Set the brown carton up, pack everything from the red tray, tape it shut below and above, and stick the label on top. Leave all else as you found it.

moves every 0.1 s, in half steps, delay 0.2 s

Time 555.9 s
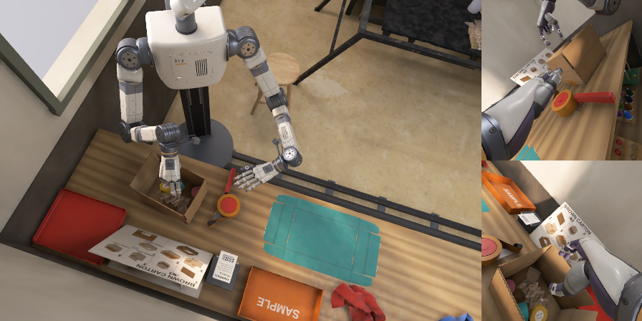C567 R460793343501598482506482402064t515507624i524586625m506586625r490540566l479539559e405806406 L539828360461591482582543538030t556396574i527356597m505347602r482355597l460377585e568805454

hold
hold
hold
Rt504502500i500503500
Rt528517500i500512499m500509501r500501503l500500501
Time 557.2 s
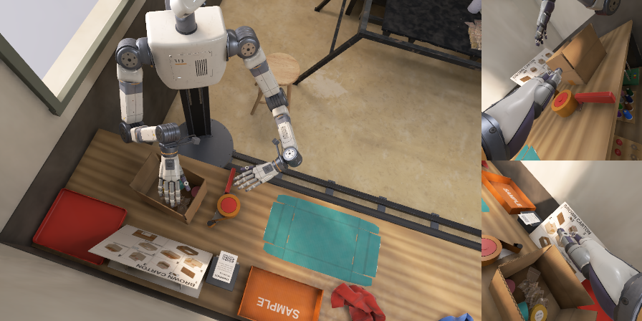C567 R460794343501598482506482402030t559602574i527642599m504652604r484638604l458617590e405806406 L539828360461591482582543538030t556396574i527356597m505347602r482355597l460377585e568805454

Rt500500501i500501499r499505495l501504497 L500498500
R500490500t497501500m500499500l500503497e500490500 L500490500e500488500
R500474500t498501501m500503496e500472500 L500474500e500472500
R500458500t499501500m500504495e500458497 L500458500e502460499
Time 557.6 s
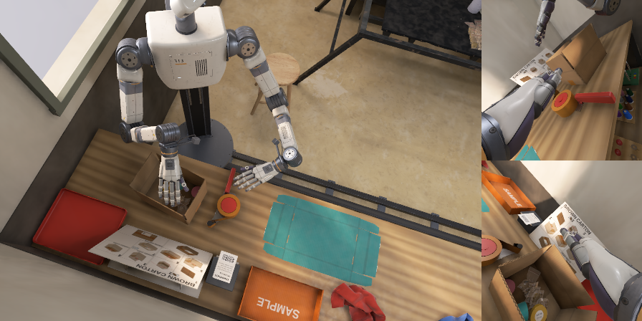C567 R460793343501598483506483402028t558603574i527644597m504649607r482644598l460622586e405805406 L539827360461591482582543538030t556396574i527356597m505347602r482355597l460377585e569804454

R500448500t501500500e503454495 L500448500e503456500
R500448500t500500499e503454495 L500450500e502456499
R500456500t501499500e502458499 L500456500e500458500
R500458500t499500500e500458500 L500458500e500458500
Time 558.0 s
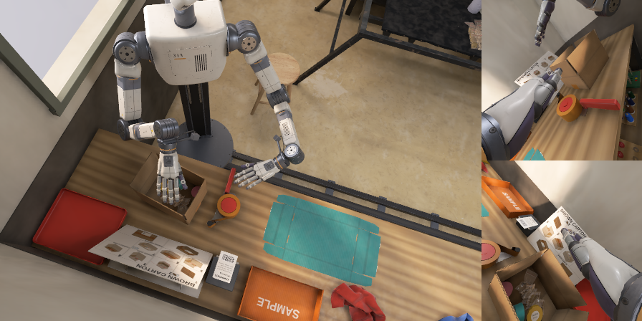C567 R460782343501598482506482402028t557604574i527644597m504650606r482645598l460623585e405795405 L539817360461591482582542538030t556396574i527356597m505347602r482355597l460377585e569795454

R500466500e498460504 L500466500e498460501
R500480500e497472508 L500482500e497470503
Re497488505
L500500500
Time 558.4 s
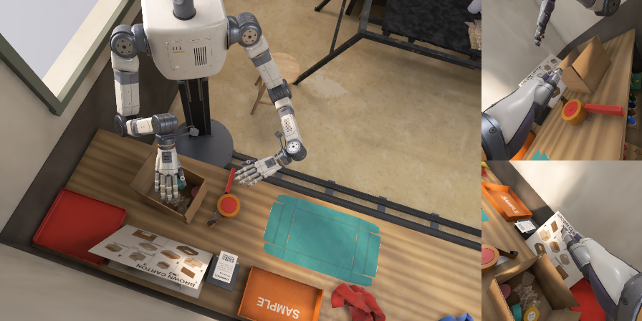C567 R460775343501598482506482402028t556604574i527644597m504650606r482645598l460623585e405788406 L539809360461591482582543538030t556396574i527356597m505347602r482355597l460377585e569787454

hold
hold
hold
hold
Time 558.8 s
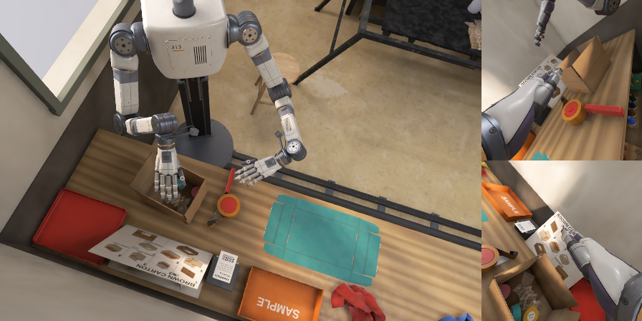C567 R460775343501598482506482402028t556604574i527644597m504650606r482645598l460623585e405787406 L539810360461591482582543538030t556396574i527356597m505347602r482355597l460377585e569787454

R500500500 B501501497
B502503490
B504507480
B506512469
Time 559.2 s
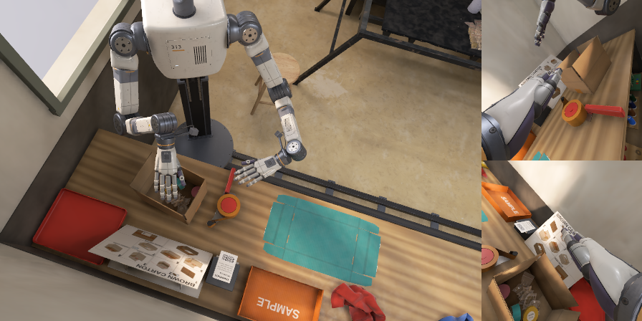C567 R459775343501598482505482402028t556604574i527644597m504650606r482645598l460623585e404787407 L538809359461591483583542537030t556396574i527356597m505347602r482355597l460377585e569787452

B508516458
B509519449
B510523441
B510526434
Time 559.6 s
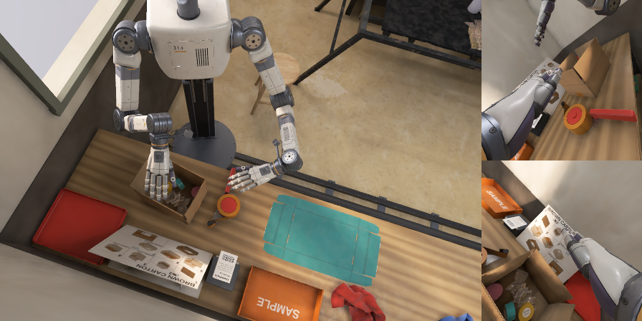C567 R450775343499598482493482402028t556604574i527644597m504650606r482645598l460623585e403787413 L530809349459591488587542526030t556396574i527356597m505347602r482355597l460377585e572786438

B510529428
B509531426
B507533423
B505534421
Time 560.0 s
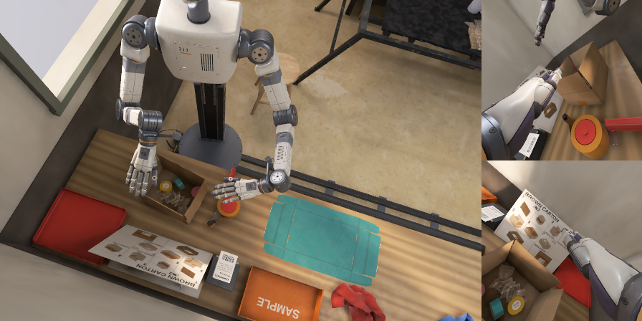C567 R434775347495598483472482406028t556604574i527644597m504650606r482645598l460623585e403787425 L514810336458591497590542508030t556396574i527356597m505347602r482355597l460377585e574786414

B503534422
B501533425
Rm500499500 B499531429
Rm500503496 B498528434
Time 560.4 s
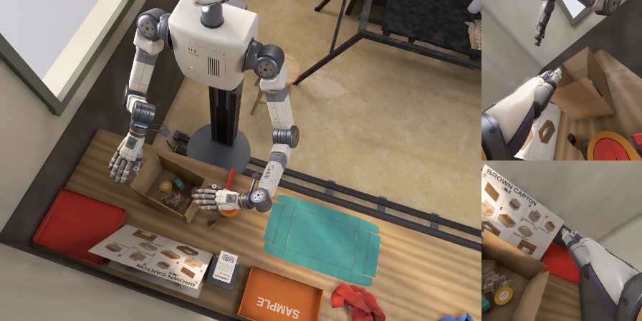C567 R420775358491598485450482415028t556604574i527644597m504650606r482645598l460623585e409787442 L495810329458591507589542486030t556396574i527356597m505347602r482355597l460377585e572786390

B497525440
B496521448
B496517457
B496513466
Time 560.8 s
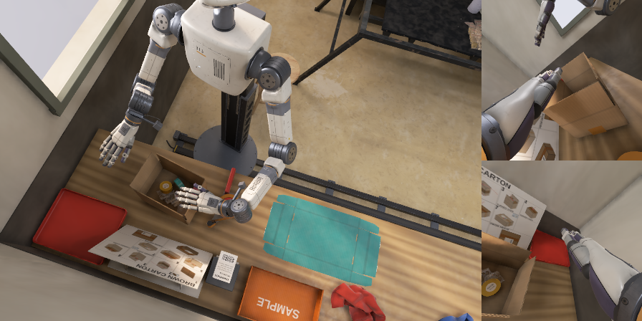C567 R412775371489598487436482426028t556604574i527644597m504650607r482645598l460623585e416787456 L480810329460591515585542470030t556396574i527356597m505347602r482355597l460377585e567786375

B497508477
B499504488
hold
hold
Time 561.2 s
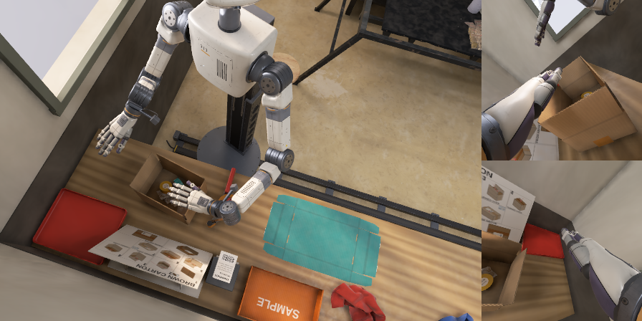C567 R409775378487598487430482431028t556604574i527644597m504650606r482645598l460623585e420787462 L474809331461591517583542463030t556396574i527356597m505347602r482355597l460377585e564786370

hold
hold
hold
hold
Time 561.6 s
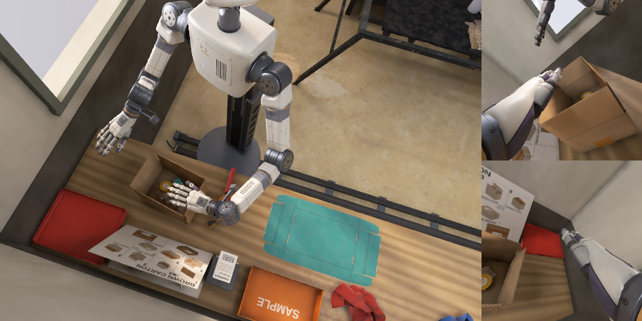C567 R409775378488598488430482431028t556604574i527644597m504650606r482645598l460623585e420787462 L474809331461591517583542463030t556396574i527356597m505347602r482355597l460377585e564787370

hold
hold
hold
hold
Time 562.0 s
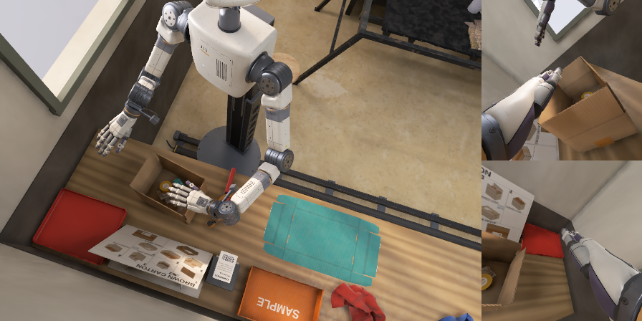C567 R409775378488598488430482431028t556604574i527644597m504650606r482645598l460623585e420787462 L474809331461591517583543463030t556396574i527356597m505347602r482355597l460377585e564787370

hold
hold
hold
hold
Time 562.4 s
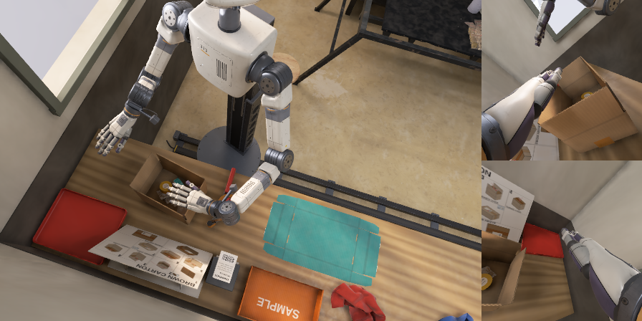C567 R409775378487598488430482431028t556604574i527644597m504650606r482645598l460623585e420787462 L474809331461591517583543463030t556396574i527356597m505347602r482355597l460377585e564787370

hold
hold
hold
hold
